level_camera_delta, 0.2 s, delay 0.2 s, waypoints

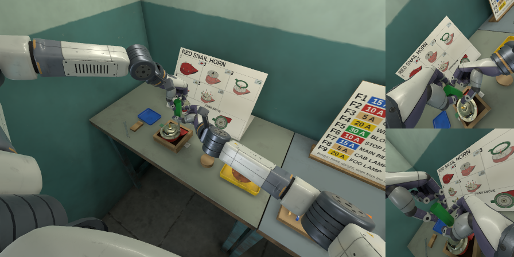R -53 481 512, -85 31 42, 44 0 90, 22, tips 15 21 124, 15 73 126, 6 43 74, -10 41 66, -21 39 59. L -54 438 513, -1 100 0, -75 -1 -66, 12, tips 16 -27 124, 16 -63 125, 7 -45 62, -10 -43 56, -22 -42 51. Base. Head 24 48. Camera 645, 0 74 67, 100 0 0

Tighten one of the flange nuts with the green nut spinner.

R500500499500500500499t500499500i500500500m500500500r500500500l500500500 L500500501500565499488t500487496i502512497m500500500r500500500l501501501 B500500500 E499500
